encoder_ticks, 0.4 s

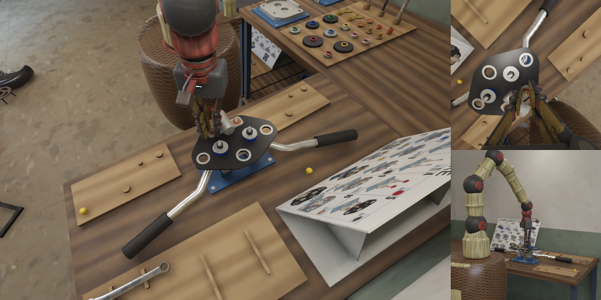R joints 13 -4 35 111 0 38 -154, 445 -95 989, -1 0 -100, -62 -78 1, 15. Torso joints 245. Camera 807 -197 1422, -54 20 -82, 43 90 -7
2195,2008,2444,3310,2045,2480,293,15,245

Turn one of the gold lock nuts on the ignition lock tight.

2200,2003,2445,3314,2046,2476,519,8,245
